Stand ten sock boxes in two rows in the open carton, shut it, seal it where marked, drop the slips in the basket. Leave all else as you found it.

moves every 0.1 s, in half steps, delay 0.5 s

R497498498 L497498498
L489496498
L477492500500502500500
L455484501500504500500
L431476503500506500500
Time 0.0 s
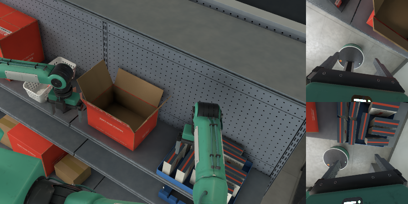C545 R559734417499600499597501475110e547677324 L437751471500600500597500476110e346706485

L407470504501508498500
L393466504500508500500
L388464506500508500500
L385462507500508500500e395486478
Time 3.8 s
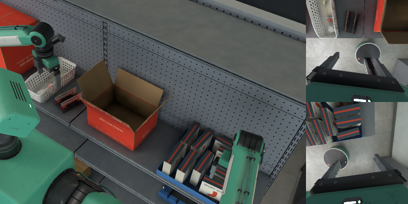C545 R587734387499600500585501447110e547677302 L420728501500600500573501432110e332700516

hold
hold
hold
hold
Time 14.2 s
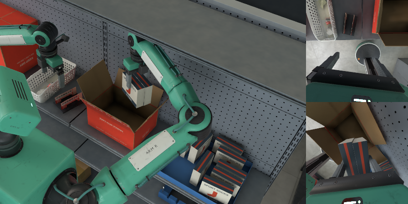C545 R501722495500600500580500560067e546682417 L420728501500600500573500432110e332700516

R478524517
R495514504502496501500
hold
R503498495500500500500
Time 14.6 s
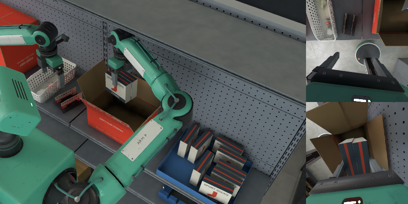C545 R484734510500600499559501581067e534688431 L419728501500600500573500432110e332700516

R500496496
hold
hold
hold
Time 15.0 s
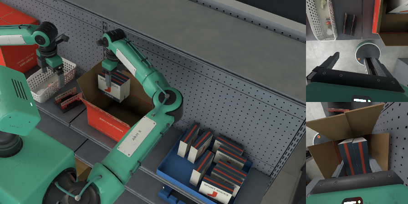C545 R481738513500600500554500584067e532690434 L420728501500600500573500432110e332700516

R504506500506500497500
R509518505511500493500
R516532509519500488500
R521542512524502484500
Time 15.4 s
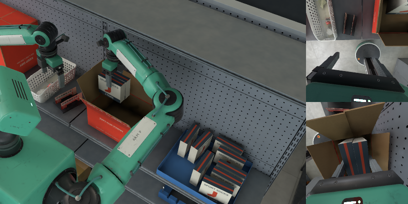C545 R481738513500600500554500584067e531690434 L419728501500600500573500432110e332700516

R516550509519502488500
R510552503511500493500e507518500
R504558500506500497500e505524503
R503564499e503532506
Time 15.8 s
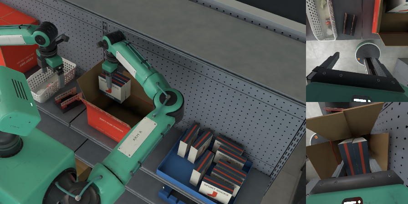C545 R482741514503600505554494584067e533691433 L420728501500600500573500432110e332700516

R501572498e502542508
R500574500e498542511
R498564503e497538510
R499546506e490526513
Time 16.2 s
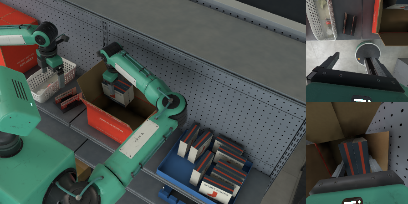C545 R485752517511598517554480582067e535695432 L420728501500600500573500432110e332700516

R499528506e493520508
R500512504
R500502500
hold
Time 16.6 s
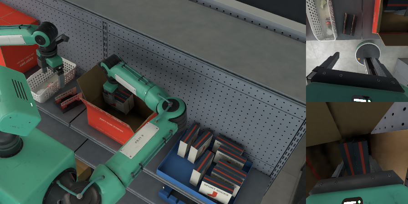C545 R486768517511598517554479582067e535703434 L420728501500600500573500432110e332700516

hold
hold
R499496497500500500510
R499496497500500500506
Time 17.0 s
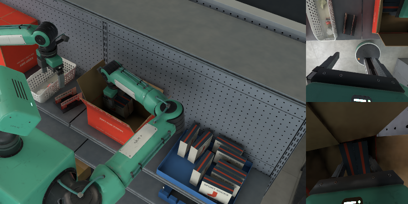C545 R485774519511598517554479582067e534705435 L419728501500600500573500432110e332700516

hold
hold
R500494496
R499484495
R498464492
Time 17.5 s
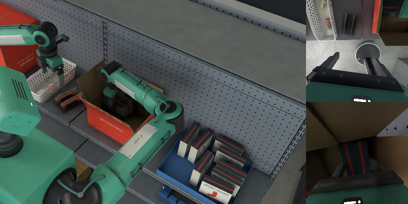C545 R485774519511598517554479582076e534705435 L420728501500600500573500432110e332700516

R496444486
R501428478500504500500
R511420469499508502500e516458477
R529418459500516504537e524452468
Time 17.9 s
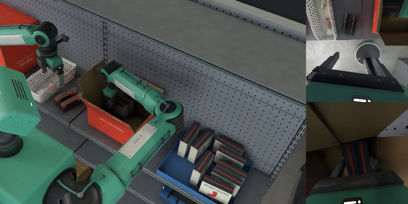C545 R485773519512598517554479582073e534704435 L420728501500600500573500432110e332700516

R548422454500528504500
R562432450500536504500
R567434449499538506500
R570434448498540508500
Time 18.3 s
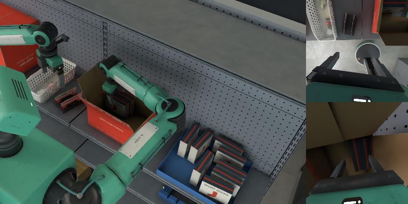C545 R485761516512598517555479581073e536698432 L419728501500600500573500432110e332700516

R570436448497540505500e534472446
R573444447497540505500e532474445
R575458447497540505500e536488442
R583474445499542506500e539498437
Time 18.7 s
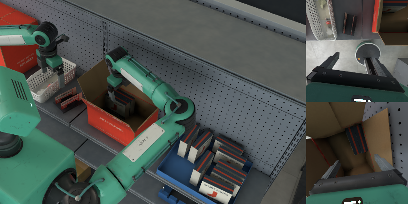C545 R495746507512598515571481568110e545690421 L420728501500600500573500432110e332700516

R591490444499540506500e540506435
R592496445499540506500e538508434
R592498445497540505500e534512439
R593498443497540505500e530512437
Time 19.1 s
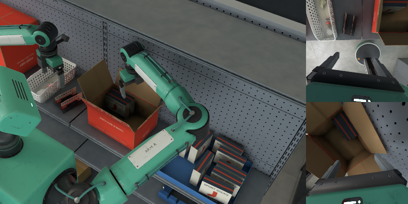C545 R510734496511599510588486545110e552685409 L419728501500600500573500432110e332700516

R591500444499540506500e528512437
R590504446499540506500e525514438
R588512449499540506500e521518448
R584528456497540505500e518524453
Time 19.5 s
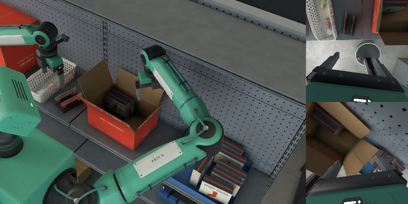C545 R528732485509599507598490517110e561686394 L420728501500600500573500432110e332700516

R580546463497540505500
R574562469497540505500
R571566474500540504500
R557566478500532504500
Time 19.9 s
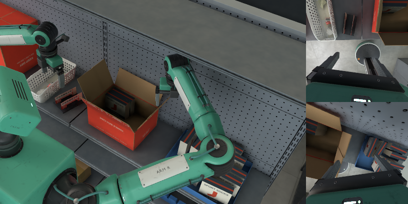C545 R547733474506600503599495488110e566689381 L420728501500600500573500432110e332700516

R540560484501522503500
R519548491500512500500e504518498
R507534495e501508503
R498516499
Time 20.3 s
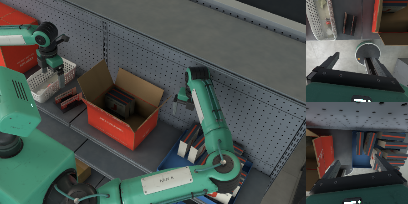C545 R563743467502600500592498460110e569696373 L420728501500600500573500432110e332700516

R496506500500500500500
hold
R498498499
hold
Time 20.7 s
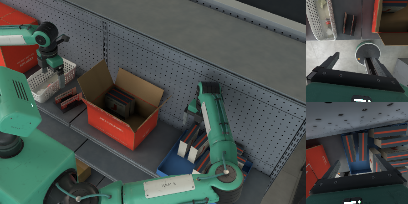C545 R571755465500600500585500447110e570700371 L420728501500600500573500432110e332700516

R501508503
R504530509
R505554515
R506574513
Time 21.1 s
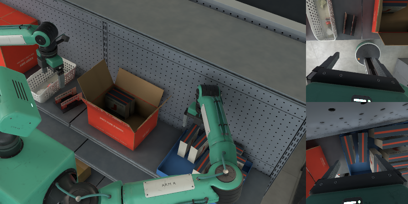C545 R571757465500600500585500447110e570700371 L420728501500600500573500432110e332700516

R504572509
R501556503e499516513
R500532500e499510509
Re500506504
hold
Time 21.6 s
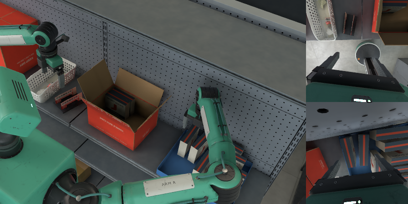C545 R572764467500600500585500447110e571705374 L420728501500600500573500432110e332700516

hold
R498498499500500500474
hold
hold
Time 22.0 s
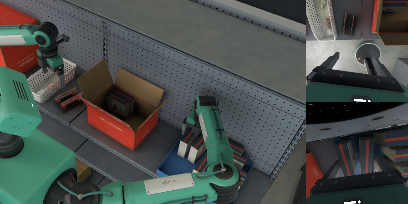C545 R573775468500600500585500447110e571707375 L420728501500600500573500432110e332700516

hold
R499498497500500500480
hold
hold
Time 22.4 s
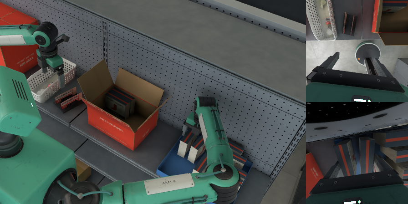C545 R573775468500600500585500447083e571707375 L420728501500600500573500432110e332700516

hold
hold
hold
R498480499
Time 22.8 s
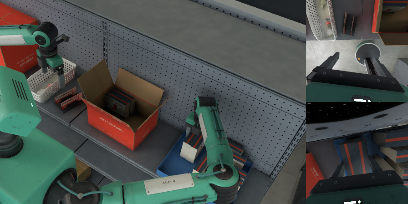C545 R573775468500600500585500447067e571707375 L420728501500600500573500432110e332700516

R498458499
R498424499
R497400498e495462501
R490384497500496500500e493454500
R485382494500490500500e492454502
R473386491500480500500e491456499
R461390487500470500500
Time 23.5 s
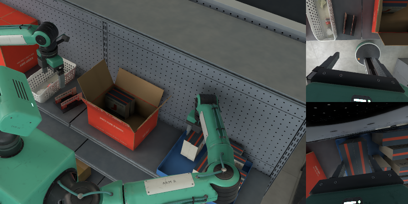C545 R573768468500600500585500447067e571705374 L420728501500600500573500432110e332700516

R452390483500464500500
R446392482500462500500
R439402490501460498500
R434420501500460500500e485464521
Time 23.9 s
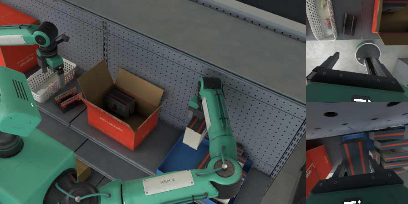C545 R570744467500600500589500454067e569695373 L420728501500600500573500432110e332700516

R420448522500460500500e481468540
R407472540500460500500e479476560
R397490553500460500500e475484574
R395494557500460500500e471486578
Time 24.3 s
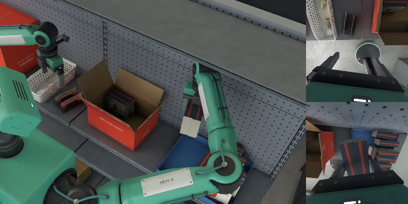C545 R559723464500600500598500479067e567688373 L420728501500600500573500432110e332700516

R393498556500460500500e466490582
R394498554500460500500e462490580
R396500555502460501500e459492582
R398502556502460501500e454496582
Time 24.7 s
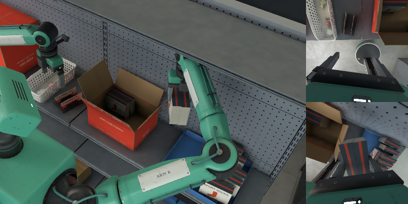C545 R541716472500600500600500508067e563682383 L420728501500600500573500432110e332700516

R399516554500460500500e452504581
R404530548500460500500e453510577
R404542546502460501500
R406548545502460501500
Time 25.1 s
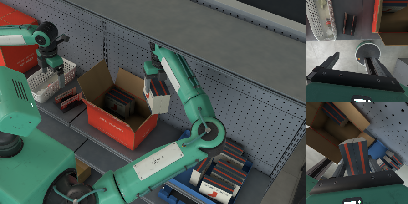C545 R520716484500600500593500536067e556680400 L420728501500600500573500432110e332700516

R409550544500462500500
R413550542500464500500e447528566
R427546534502470501500e451520555
R446538524503476499500e466522538
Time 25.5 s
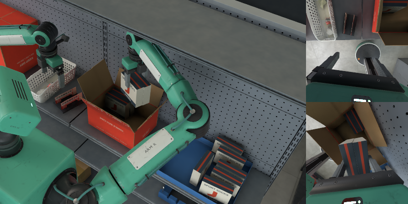C545 R499722495500600500578500562067e546682416 L420728501500600500573500432110e332700516

R472524512e480516523
R490512501502496501500
R502504497
hold
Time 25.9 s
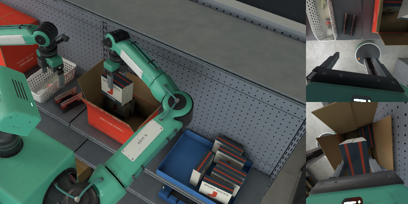C545 R481733505500600499560501580067e536687429 L419728501500600500573500432110e332700516

R502496497500500500500
hold
R500498496
R498506492494500503500
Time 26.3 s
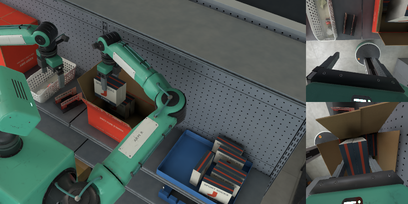C545 R477738507500600500555500583067e534689432 L420728501500600500573500432110e332700516

R498518487488500509500
R495534481480500514500
R494546478478500515500
R494552483481500512500
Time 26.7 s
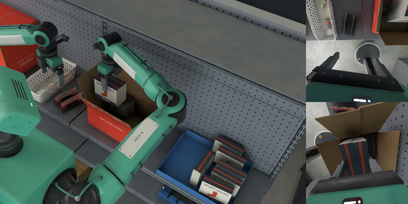C545 R477738507500600500555500583067e534689432 L419728501500600500573500432110e332700516

R497556489489500507500
R498564492e501532505
R500568493
R499574495
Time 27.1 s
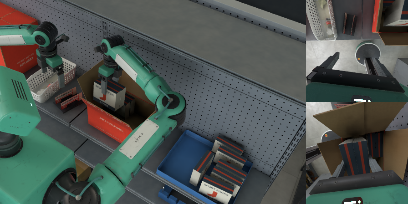C545 R476745504492599487555515582067e534696433 L420728501500600500573500432110e332700516

R497574494
R492562493
R489542491
R483520485
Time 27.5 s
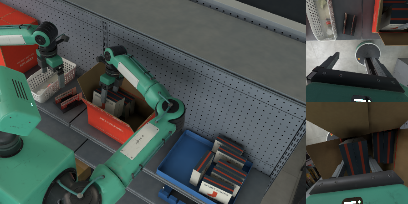C545 R476758503488598482554521582067e535703434 L419728501500600500573500432110e332700516

R481508477e500502500
R483498474e505496496
R484496472e505498496
R489498480e501500498
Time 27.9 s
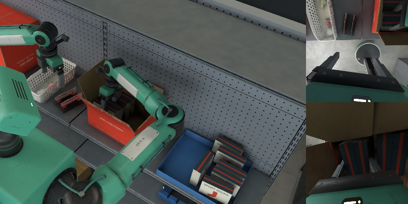C545 R474772502488598482554521582067e535711435 L420728501500600500573500432110e332700516

R495500488
hold
hold
hold
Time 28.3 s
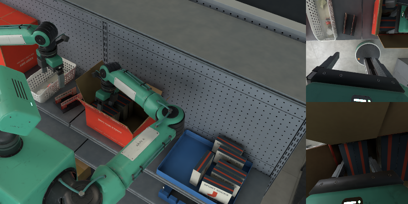C545 R471773497489598483554520582067e536711434 L420728501500600500573500432110e332699516

R500496496500500500506
hold
hold
hold
R501496498
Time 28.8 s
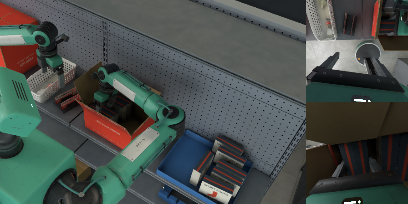C545 R470773496489598483554521582067e536710434 L420728501500600500573500432110e332700516

R501490498
R502478501
R507458504
R513442505
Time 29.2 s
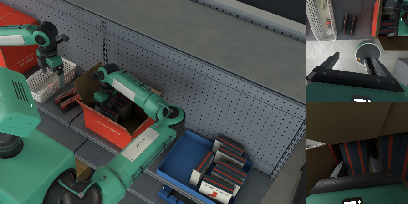C545 R470773496489598483554520582073e536710434 L419728501500600500573500432110e332700516

R523430504500504500500
R534424497500510500477e516462481
R551424481501520498500e532458465
R566424467500528496500e543454451
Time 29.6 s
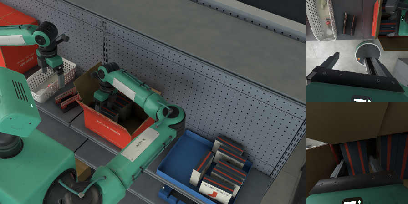C545 R470770497489598483554521582073e536708434 L420728501500600500573500432110e332700516

R575428456500534496500
R577428455501538494500
R578430453501540494500
R579436452500538496500e543468430
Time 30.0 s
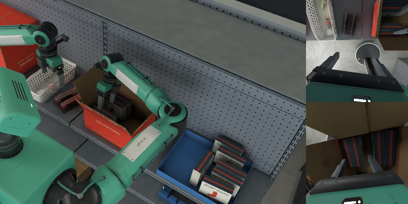C545 R476756498488598483558521579050e540701430 L419728501500600500573500432110e332700516

R581452448500538496500e544476426
R589466443501538494500e543480419
R591484440500538493500
R595492437499538495500
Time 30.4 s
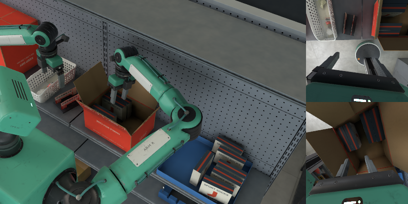C545 R491741489488599487577517562050e550692416 L420728501500600500573500432110e332700516

R595498437500538496500
R595500437501538494500e534508411
R595500437501540494500e528508412
R593502436501540494500e523510414
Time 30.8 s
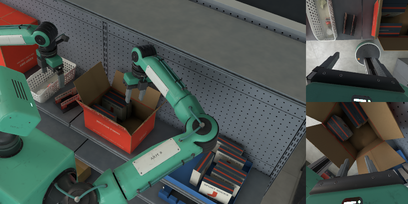C545 R509732479489599492591513539050e559688399 L420728501500600500573500432110e332700516

R593510436501540494500e519514416
R590520437499538495500
R586532437499538495500
R583542437501538494500
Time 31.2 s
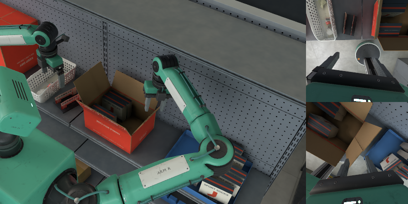C545 R528732466491599495599510512050e567690379 L420728501500600500573500432110e332700516

R583546437501538494500
R580544438501538494500e502526429
R577544441501536494500
R569544445501534494500
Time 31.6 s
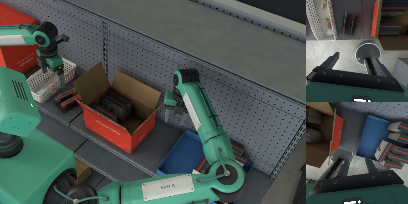C545 R547735453493600497598506484050e570694362 L420728501500600500573500432110e332700516

R551546460500524496500
R531544474499516497500
R512534488
R502520497
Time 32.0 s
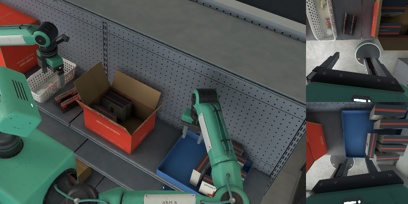C545 R565745440497600500590502457050e571701345 L420728501500600500573500432110e332700516

R497508501
hold
hold
hold
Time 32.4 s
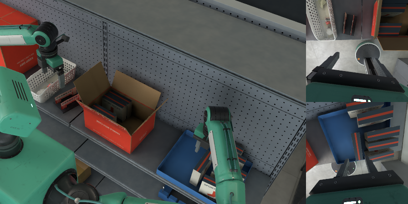C545 R575755433500600500582501443050e571705339 L420728501500600500573500432110e332700516

hold
hold
hold
hold
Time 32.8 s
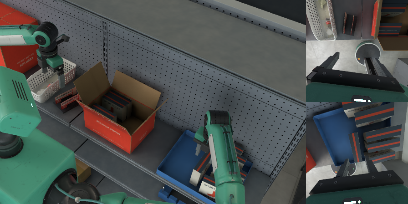C545 R575757433500600500582500443050e571706339 L420728501500600500573500432110e332700516

R503514506
R510532515500500500503
R514554520
R512564519e504506528
R506556510
R501534503
R499516497
hold
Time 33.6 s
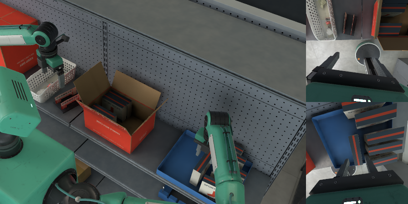C545 R577763436500600500582500443053e571707342 L420728501500600500573500432110e332700516

hold
R498498499500500500477
hold
hold
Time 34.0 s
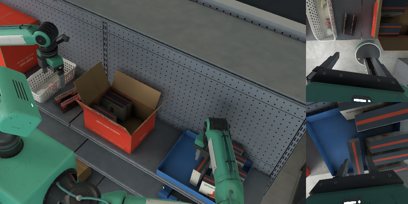C545 R578772437500600500582500443053e572708344 L420728501500600500573500432110e332700516

R497498498
hold
hold
hold
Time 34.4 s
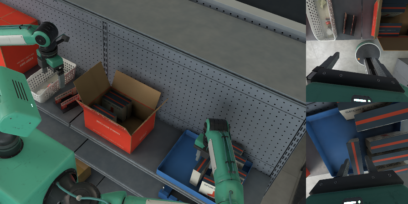C545 R578772437500600500582500443033e572708344 L420728501500600500573500432110e332700516

R498480499
R498460499
R498428499
R496402500
R491388504500496500500
R482388510498492499500e498464520
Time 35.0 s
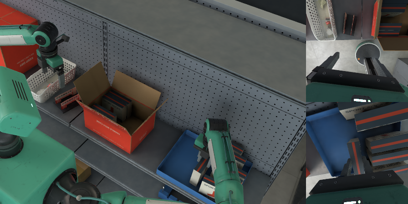C545 R578771437500600500582500443033e572708344 L420728501500600500573500432110e332700516

R465398521498482499500e497456533
R449406532501472498500
R437410540500466500500
R432412541500462500500
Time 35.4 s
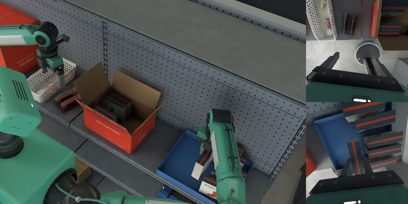C545 R577753437500600500583501444033e571704344 L420728501500600500573500432110e332700516

R430414545500462500500
R428416544500462500500e487454562
R424430546500462500500e485458565
R421444548500462500500e483462569
